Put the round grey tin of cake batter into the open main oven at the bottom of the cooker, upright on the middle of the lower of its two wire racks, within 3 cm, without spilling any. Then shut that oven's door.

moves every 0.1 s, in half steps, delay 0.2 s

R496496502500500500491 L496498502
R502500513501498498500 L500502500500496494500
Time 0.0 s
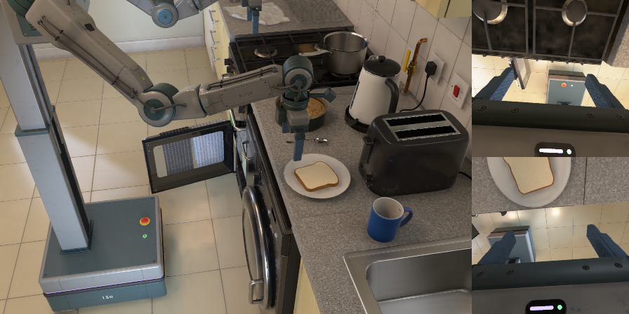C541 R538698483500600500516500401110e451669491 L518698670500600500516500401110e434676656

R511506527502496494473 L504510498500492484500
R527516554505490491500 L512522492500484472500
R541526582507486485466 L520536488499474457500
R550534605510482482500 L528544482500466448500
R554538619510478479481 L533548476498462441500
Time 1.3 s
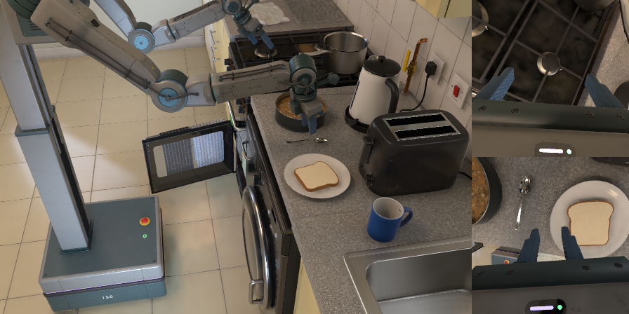C541 R556711519520597514538505408033e456672513 L529713661557581509549475417110e410697643

R542534633509480474500 L501520477485466435500
R540530633509480474500 L493512481483472433500
R534522621508482475500 L484502484484480439500
R525516600505486478500 L479496488486486449500
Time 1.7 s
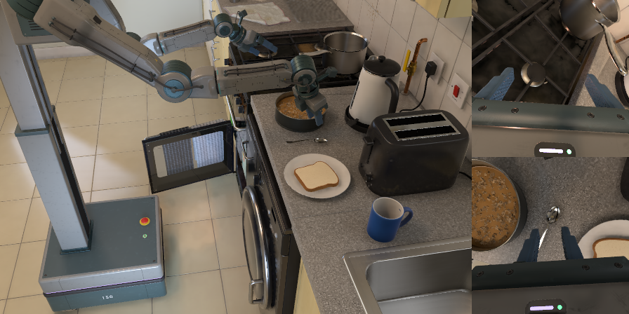C541 R565718541531593522550504414033e457671524 L532719656580557520553449432110e399702634

R516508568503490484500 L481494492490492463500
R506502539
R501498517
hold
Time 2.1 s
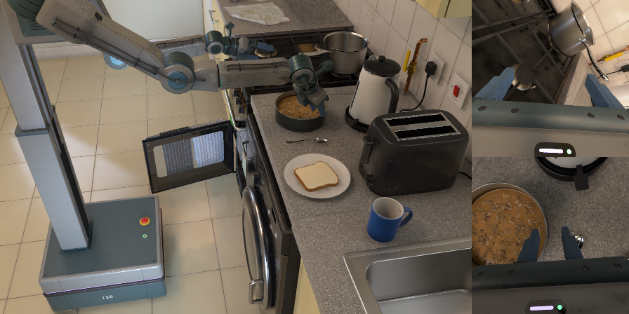C541 R570722557538588528557501418033e458669533 L531720654590536525543431441110e390705630

R497496500501500498500
R497496500
hold
hold
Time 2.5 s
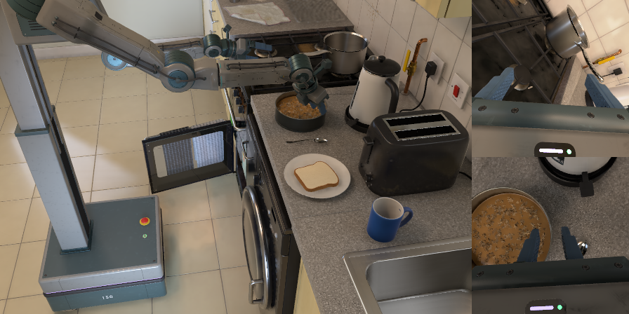C541 R571722560540587529559500419033e458669534 L530719654592530525539428443110e389706629

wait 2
R493494499 L496494502
hold
L495494503
hold
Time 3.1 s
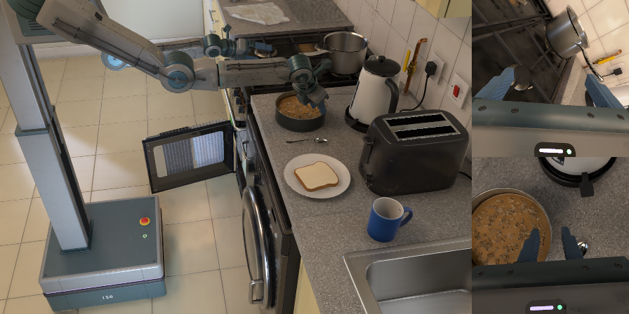C541 R571722560541587529559500419033e458670533 L530719654592530525539428443110e389706629

hold
hold
hold
R499506502 L497496500498500496500
R499518502 L496496499496500492500
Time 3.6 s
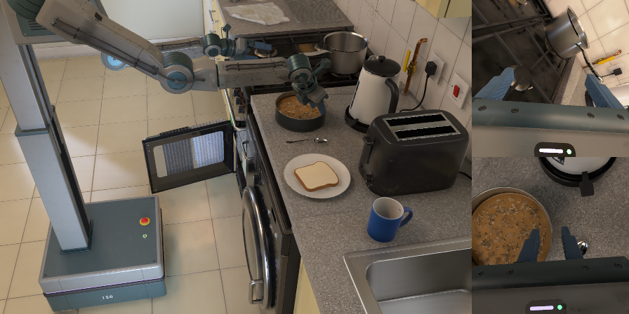C541 R570722560541587529559500419033e458670533 L529719654592530525539428443110e388706630

R499530502 L493494496493500486500
R499540502500500500467 L491492492490502481500
R500540503 L486490486487504476500
R497536503 L481488482485506471500
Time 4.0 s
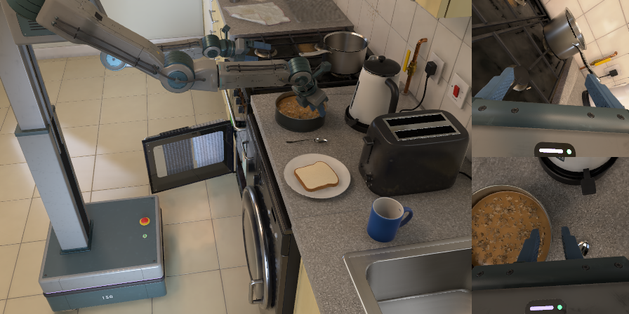C541 R571725560541587529559500419033e458670534 L529719654593526525536425444110e387706630

R497522503 L478486476482508469500
L476484472480510468500
L475484468480512468500
R493510499 L473486464482514469500
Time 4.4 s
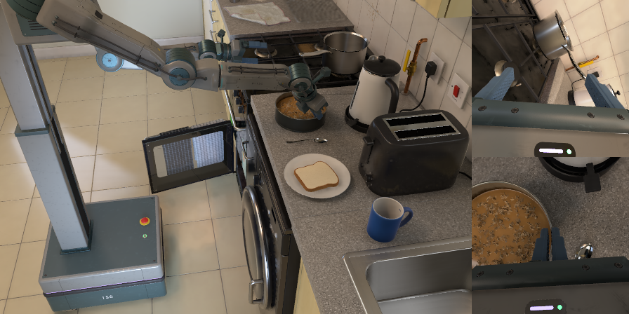C541 R571730561541586529559500419005e459667534 L527718652596516521525418449110e384707629

R487510502 L471486463480518470500
R478510508 L467490459481522473500
R463510516 L462492458480526478500
R448510524 L457496458480528480500
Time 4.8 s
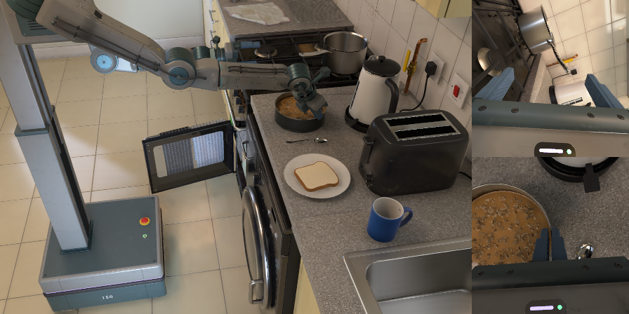C541 R571730561542586529558499418004e459667534 L522715646599500512505409458110e379708628

R434510531 L451500459480532483500
R427508537 L447506463480532486500
R425506542 L443514465481534492500
R428502541 L443522468483536496500
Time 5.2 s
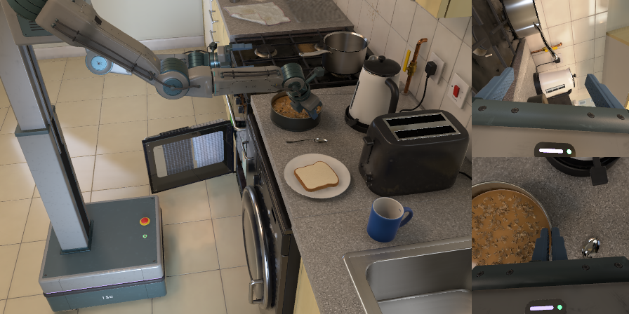C541 R566730563543586529557499418005e453675535 L517715639599490498490406468110e373710629

R431500538 L443530465485538503500
R431500538 L445534466486538504500
R431500538 L446538465487538510500
R431500538 L450540463488536511500
